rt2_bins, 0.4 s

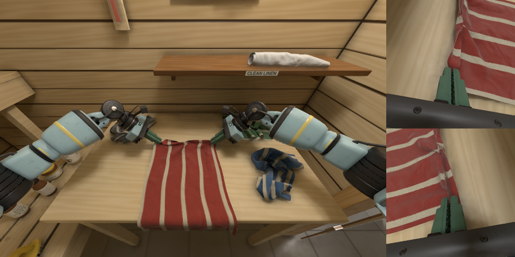R 602 -93 842, 0 67 -74, 100 0 0, 3. L 603 154 843, 0 -67 -74, -100 1 0, 2. Base. Head 0 42. Camera 215 0 1263, 74 0 -67, 0 -100 0

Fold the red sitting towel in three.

0 133 127 125 128 128 128 255 133 129 125 128 128 128 252 128 128 128 128 128
